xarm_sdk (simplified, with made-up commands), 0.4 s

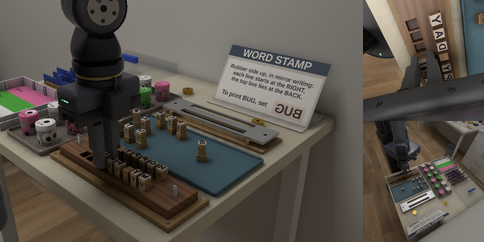R 276 -181 41, 0 1 -100, 92 -38 0, 12. Base. Camera -165 -457 333, 86 30 -41, 34 -94 1
arm.set_servo_cartesian([275.9, -180.5, 40.6, -179.9, -0.3, 67.4])
arm.set_gripper_position(95)
base.move(0.0, 0.0, 0.0)

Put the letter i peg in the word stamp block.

arm.set_servo_cartesian([276.1, -180.5, 39.4, -179.9, -0.3, 67.4])
arm.set_gripper_position(210)
base.move(-0.1, -0.1, 0.0)
